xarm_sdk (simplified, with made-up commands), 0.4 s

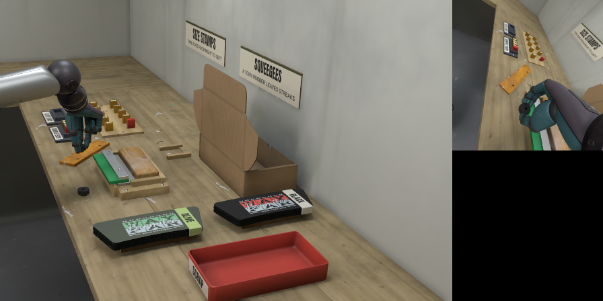R 516 13 84, 0 -1 -100, 26 96 -1, 20, tips 15 28 124, 24 64 126, 6 63 125, -10 41 57, -22 41 52. Base. Camera 676 -1388 631, 14 92 -37, 99 -14 4
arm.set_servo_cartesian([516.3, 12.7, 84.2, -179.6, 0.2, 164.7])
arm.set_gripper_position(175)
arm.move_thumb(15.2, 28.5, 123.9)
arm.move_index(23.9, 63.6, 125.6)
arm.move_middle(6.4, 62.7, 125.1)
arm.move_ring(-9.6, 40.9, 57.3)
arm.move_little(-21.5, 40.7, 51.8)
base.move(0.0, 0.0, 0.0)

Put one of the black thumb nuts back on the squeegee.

arm.set_servo_cartesian([577.1, 36.4, 97.9, -180.0, -0.1, 215.3])
arm.set_gripper_position(40)
arm.move_thumb(16.2, 41.9, 120.9)
arm.move_index(22.8, 56.2, 123.6)
arm.move_middle(6.3, 57.3, 123.1)
arm.move_ring(-10.2, 42.9, 55.7)
arm.move_little(-21.3, 41.1, 51.2)
base.move(-0.1, 0.0, 0.0)
